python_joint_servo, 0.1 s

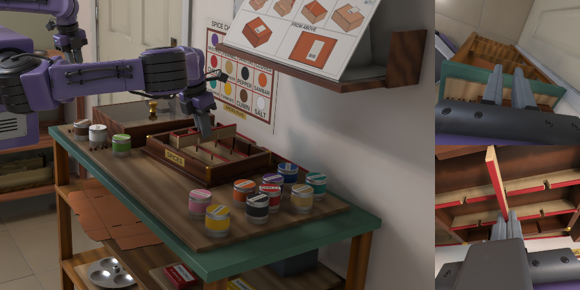R joints 105 47 71 101 -73 -81 -103, 578 -195 939, 31 1 -95, -3 100 0, 5. L joints 155 74 28 113 -56 -95 -26, 479 395 1004, 19 7 -98, 98 8 20, 18. Torso joints 728. Base. Camera -349 -1414 1466, 59 73 -35, 79 -61 5
right.servo_j([1.829, 0.812, 1.235, 1.755, -1.275, -1.421, -1.796])
right.gripper.move(0.005)
left.servo_j([2.711, 1.285, 0.493, 1.966, -0.979, -1.652, -0.446])
left.gripper.move(0.018)
torso.move(0.728)
base.move(0.000, 0.000, 0.000)

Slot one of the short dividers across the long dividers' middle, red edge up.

right.servo_j([1.820, 0.809, 1.232, 1.751, -1.288, -1.408, -1.799])
right.gripper.move(0.000)
